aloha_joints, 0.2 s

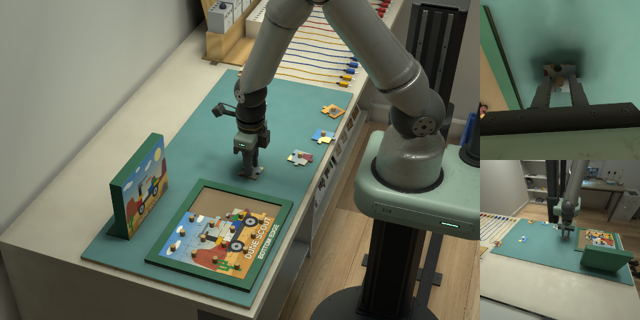R joints 67 31 -23 131 30 23 -23, 58 -375 32, 0 0 -100, -100 3 0, 27. Torso joints 515. Camera 1342 67 1115, -74 -27 -62, -34 94 -1
[1.166, 0.539, -0.402, 2.286, 0.530, 0.407, -0.409, 0.25, 0.515]

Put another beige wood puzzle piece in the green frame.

[1.166, 0.539, -0.402, 2.285, 0.530, 0.407, -0.409, 0.00, 0.515]
